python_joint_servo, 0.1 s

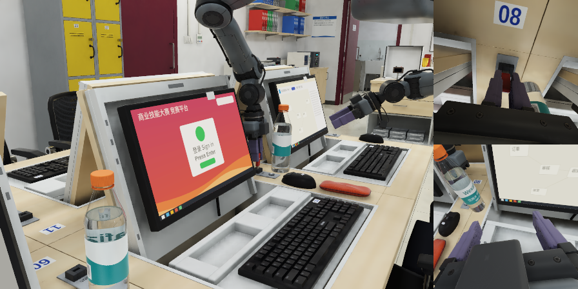R joints -42 6 14 122 -49 -17 4, 302 -175 158, 65 54 -53, 64 -77 -1, 94. L joints 72 19 -120 84 -54 -7 -7, 395 114 55, -12 -3 -99, 31 -95 -1, 17. Torso joints 547. Base. Camera -476 987 406, 75 -61 -24, -63 -78 1
right.servo_j([-0.734, 0.106, 0.242, 2.136, -0.848, -0.290, 0.070])
right.gripper.move(0.094)
left.servo_j([1.251, 0.338, -2.086, 1.460, -0.945, -0.117, -0.126])
left.gripper.move(0.017)
torso.move(0.547)
base.move(0.000, 0.000, 0.000)

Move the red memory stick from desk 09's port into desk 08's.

right.servo_j([-0.734, 0.107, 0.243, 2.136, -0.848, -0.289, 0.070])
left.servo_j([1.245, 0.332, -2.088, 1.449, -0.942, -0.116, -0.129])
left.gripper.move(0.000)
